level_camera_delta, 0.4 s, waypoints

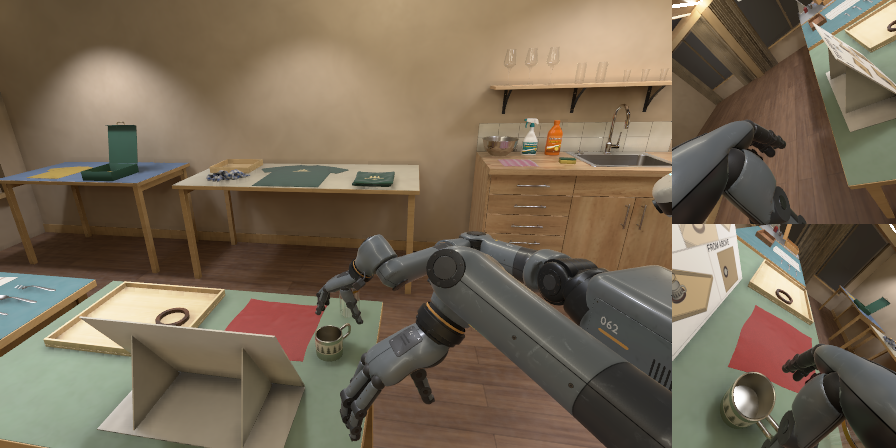R -10 589 868, 2 100 0, -86 1 50, 96, tips 17 -13 122, 29 106 123, 6 107 125, -18 107 121. L 62 440 420, 0 100 0, 98 0 22, 96, tips 17 13 122, 29 -106 123, 6 -107 125, -18 -107 121. Base. Camera 704, -1 36 93, 100 3 0

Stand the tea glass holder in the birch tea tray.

R460518486501520501500t500500500i500500500m500500500 L500500500500500500500 B500500500
